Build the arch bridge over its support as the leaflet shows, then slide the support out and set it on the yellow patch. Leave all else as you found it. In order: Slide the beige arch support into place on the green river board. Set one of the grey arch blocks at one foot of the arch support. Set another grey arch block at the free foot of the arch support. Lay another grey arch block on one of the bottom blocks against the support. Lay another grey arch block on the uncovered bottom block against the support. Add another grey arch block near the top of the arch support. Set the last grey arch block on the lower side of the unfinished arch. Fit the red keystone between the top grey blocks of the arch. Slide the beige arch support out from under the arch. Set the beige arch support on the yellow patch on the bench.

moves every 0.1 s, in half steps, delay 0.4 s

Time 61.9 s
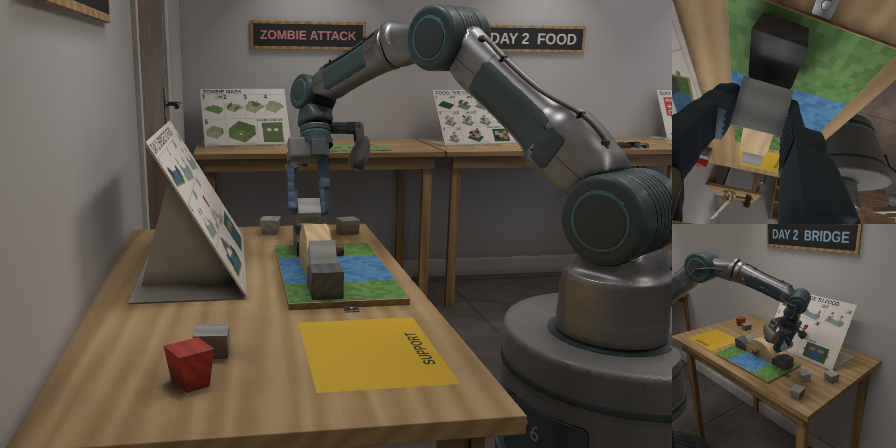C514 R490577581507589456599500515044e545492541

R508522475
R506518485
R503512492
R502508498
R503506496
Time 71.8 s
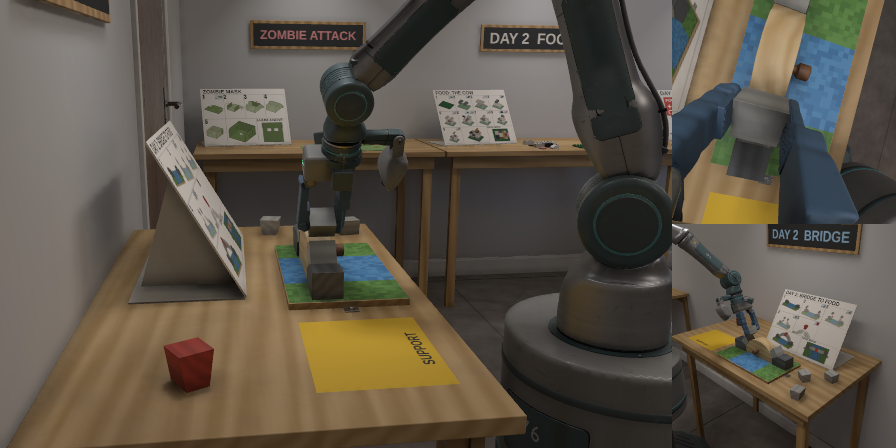C514 R497575538494590542599500514044e570455488

R502506498
hold
R502500498
hold
hold
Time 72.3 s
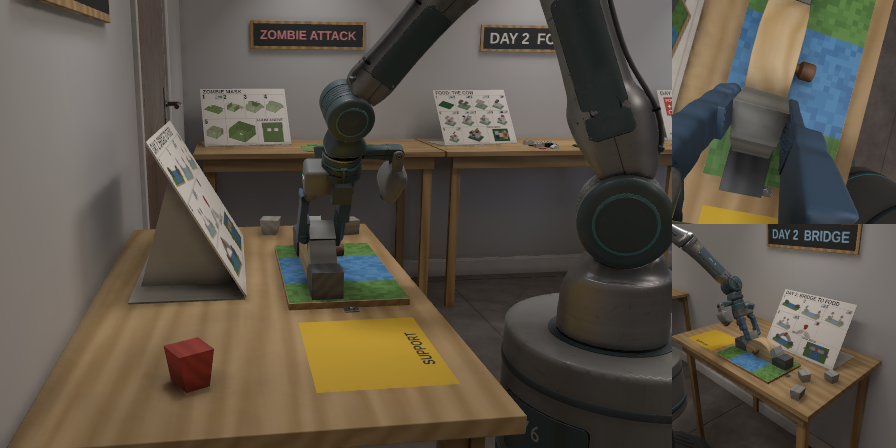C514 R497580539493590542599501514044e567456489

R502498500
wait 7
R502498500500500500515
hold
hold
hold
hold
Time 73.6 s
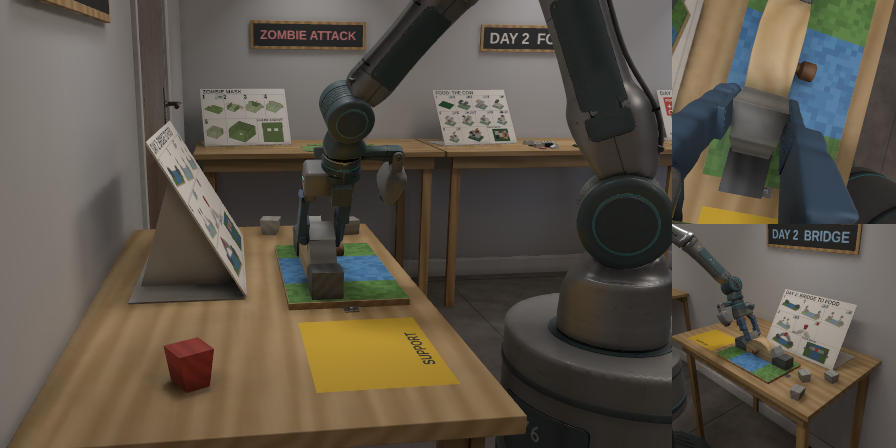C514 R497580539493590542599501514044e567456489

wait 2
R506498499
R508496497
R509486493
R506468487500502502500
R507440483499506508500
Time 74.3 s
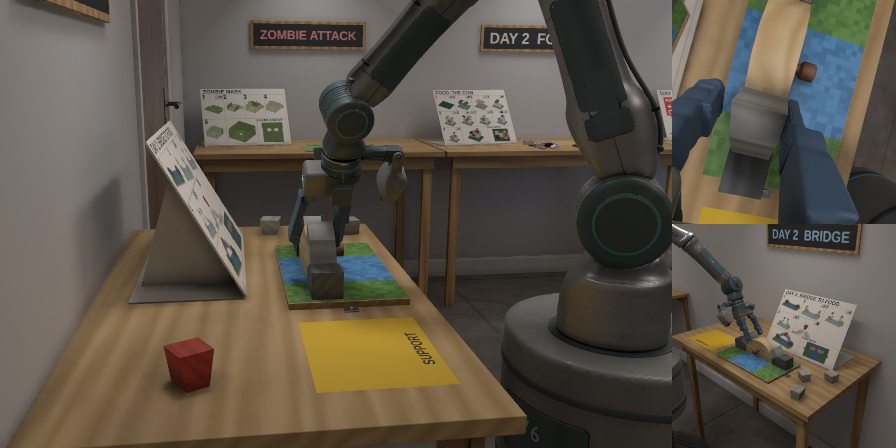C514 R497580539493590542599501514059e567456489

R505422493498514516500
R500426536497524530500
R488446581495534540500
R479470608490540544500
R472486610485542546500
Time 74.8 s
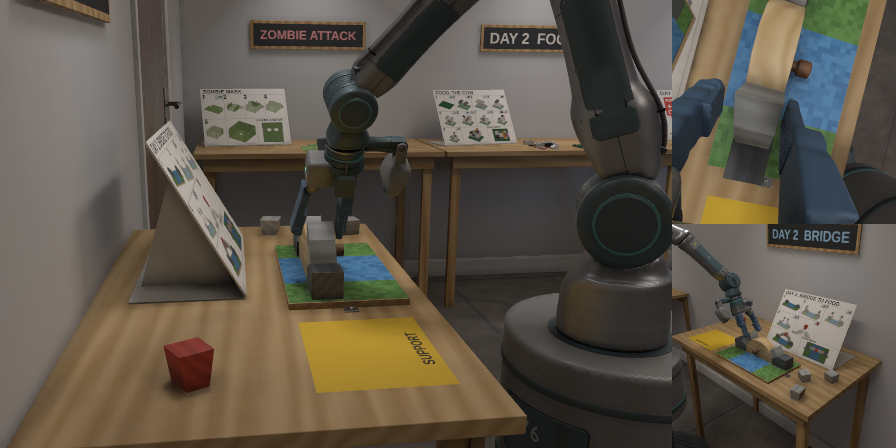C514 R498572536491590542599505512059e577454486

R470498611481544545500
R467504610479544545500
R466512610473546543500
R465516609470548540500
R462522607465548537500
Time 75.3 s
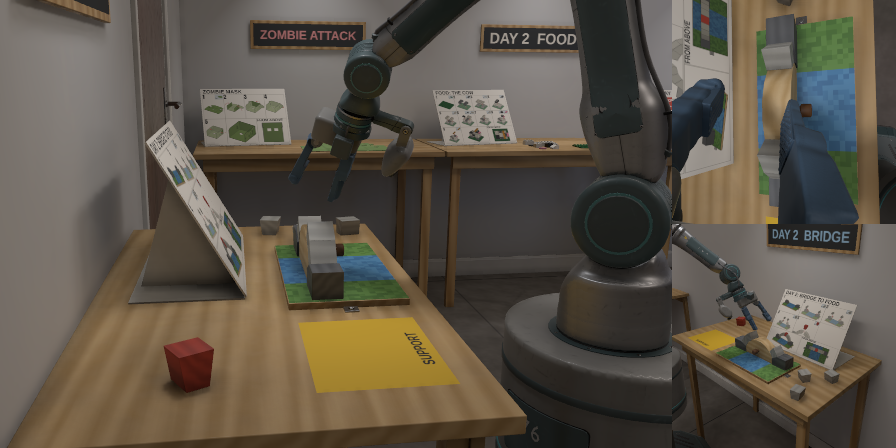C514 R493562559472587540589539477059e578454492

R461528603462546532500
R462534600458544528500
R460536597457544523500
R459540596455544519500
R459542592455542514500
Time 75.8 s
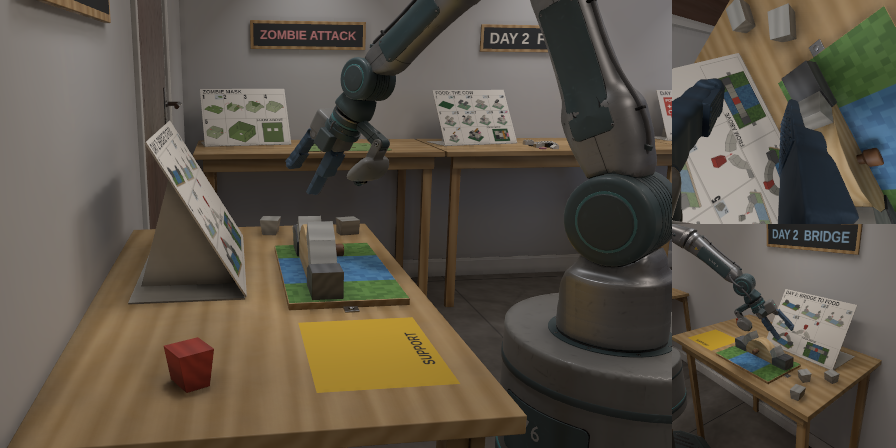C514 R483567587457585531553551433059e566462512

R462542586457538509500
R465538577460534506500
R472532566469526504500
R478524552478520502500
R487512534486512501500
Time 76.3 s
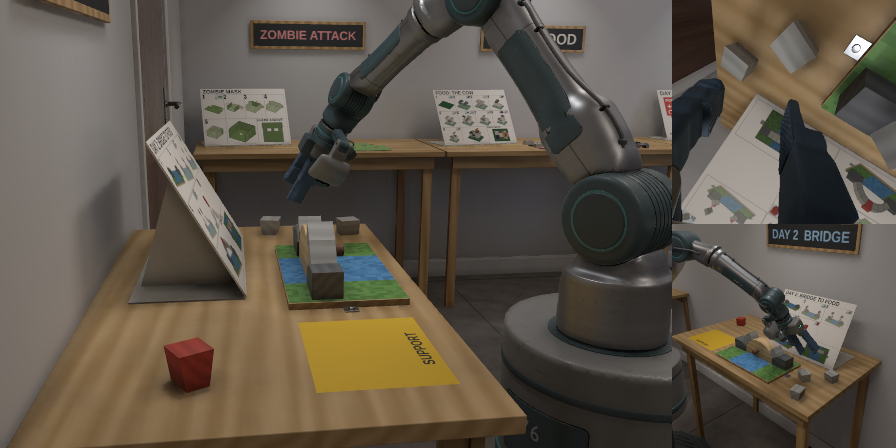C514 R472577612453587514513523404059e554482537

R492504520492506500500
R498500508498504500500
hold
hold
hold
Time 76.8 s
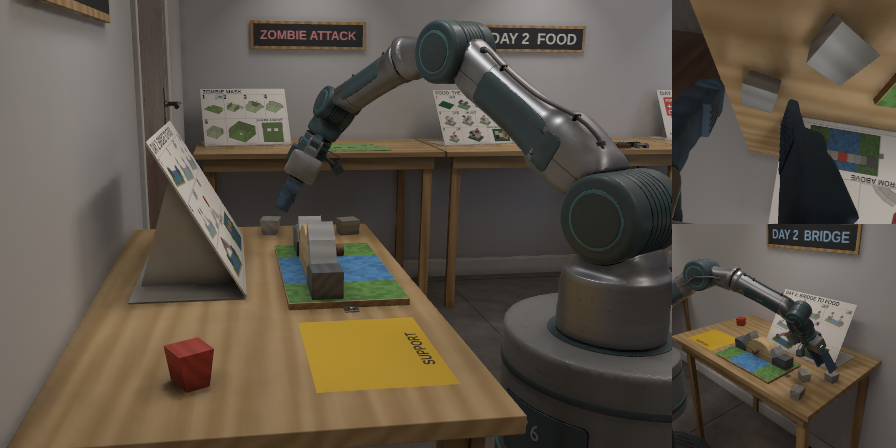C514 R466584626453588502494499400059e548500550

R496506498
R490518499
R482534499
R476542500
R478542500
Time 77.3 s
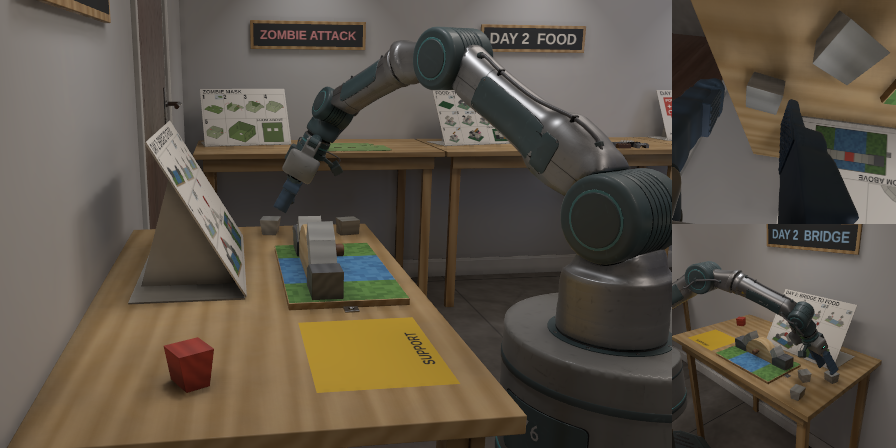C514 R465585627453588503493499400059e548500550

R482534499
R490522499
R494510500
R498504504
R500502506
